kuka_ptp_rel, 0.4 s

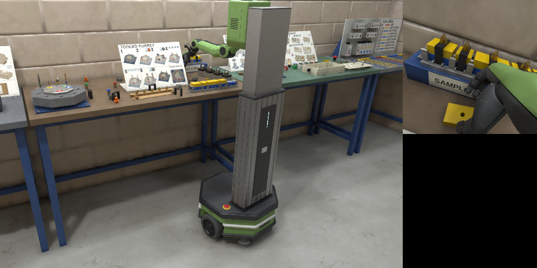R joints 41 -4 56 -57 24, 722 -90 927, 9 30 -95, 96 -28 0, 54, tips 16 12 124, 24 81 125, 7 81 125, -10 41 66. Torso joints 793. Base. Camera -1196 1392 1472, 68 -60 -41, -65 -76 3

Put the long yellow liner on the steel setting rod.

PTP_REL {A1 0.70, A2 -0.03, A3 -4.00, A4 3.28, A5 0.05}
GRIP(54.0)
